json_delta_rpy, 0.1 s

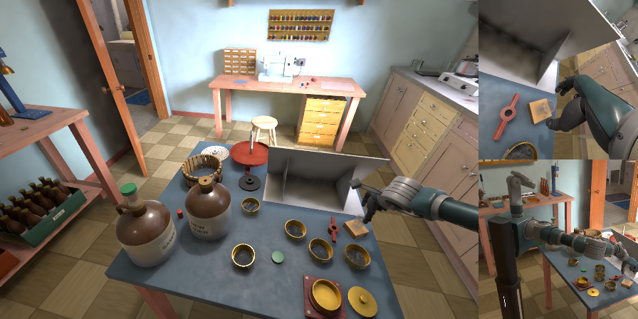R 386 -612 115, 1 1 -100, 64 -77 0, 62, tips 15 8 124, 24 85 125, 7 85 125, -10 40 66, -22 39 60. Base. Camera 132 -38 679, 75 -29 -60, -37 -93 0

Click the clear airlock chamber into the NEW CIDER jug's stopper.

{"arm": {"position": {"x": 1.4, "y": 0.9, "z": -7.6}, "grip": 0.57, "thumb": {"thumb_x": -0.3, "thumb_y": 4.7, "thumb_z": 0.1}, "index": {"index_x": -0.8, "index_y": -5.8, "index_z": 0.5}, "middle": {"middle_x": 0.0, "middle_y": -5.0, "middle_z": 0.1}}}
